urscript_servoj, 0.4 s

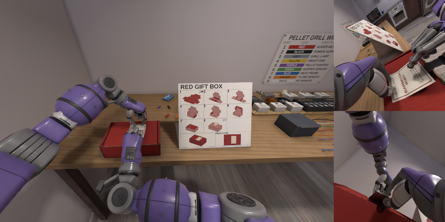R joints 73 -3 -90 85 -61 -84 98, 532 175 111, 92 14 -37, 38 -4 92, 11, tips 15 27 124, 15 62 126, 7 44 72, -10 40 65. L joints 93 33 -44 62 85 -84 -55, 619 187 92, 0 2 -100, -29 96 2, 11, tips 16 -27 125, 16 -63 124, 6 -44 74, -10 -40 66. Torso joints 394. Base. Head 6 34. Camera 184 8 472, 82 8 -56, 10 -100 0
servoj([1.2764, -0.0488, -1.5679, 1.4878, -1.0645, -1.4667, 1.7148]) # right
rq_move(224) # right
set_thumb([0.015, 0.027, 0.124]) # right
set_index([0.015, 0.062, 0.126]) # right
set_middle([0.007, 0.044, 0.072]) # right
set_ring([-0.010, 0.040, 0.065]) # right
servoj([1.6189, 0.5704, -0.7756, 1.0847, 1.4894, -1.4579, -0.9634]) # left
rq_move(225) # left
set_thumb([0.016, -0.027, 0.125]) # left
set_index([0.016, -0.063, 0.124]) # left
set_middle([0.006, -0.044, 0.074]) # left
set_ring([-0.010, -0.040, 0.066]) # left
set_torso([0.394])
set_base([0.000, 0.000, 0.0000])
set_head([0.0986, 0.6000])

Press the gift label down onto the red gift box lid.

servoj([1.2772, -0.0498, -1.5671, 1.4894, -1.0635, -1.4665, 1.7126]) # right
rq_move(236) # right
set_thumb([0.016, 0.031, 0.124]) # right
set_middle([0.006, 0.044, 0.074]) # right
set_ring([-0.010, 0.041, 0.065]) # right
servoj([1.6049, 0.5758, -0.7766, 1.0950, 1.4807, -1.4525, -0.9626]) # left
rq_move(221) # left
set_thumb([0.014, -0.029, 0.125]) # left
set_index([0.014, -0.069, 0.126]) # left
